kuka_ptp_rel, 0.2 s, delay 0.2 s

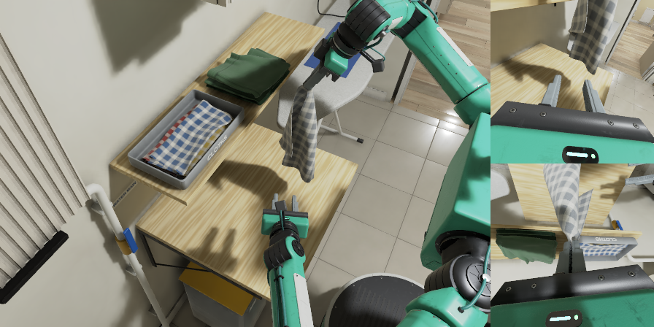R joints 112 26 -69 104 -88 101 62, 536 -40 482, 45 15 -88, -31 95 0, 2. L joints 100 73 -113 132 127 -9 -47, 495 149 241, 39 -86 -32, -91 -41 -2, 38. Torso joints 670. Base. Camera 285 716 1110, 32 -55 -77, -87 -50 -1

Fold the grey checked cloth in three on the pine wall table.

R: PTP_REL {A1 0.04, A2 -0.07, A3 -0.01, A4 -0.08, A5 0.01, A6 0.03, A7 -0.01}
R: GRIP(4.1)
L: PTP_REL {A1 9.08, A2 -5.49, A3 -10.28, A4 2.59, A5 8.19, A6 10.20, A7 -3.86}
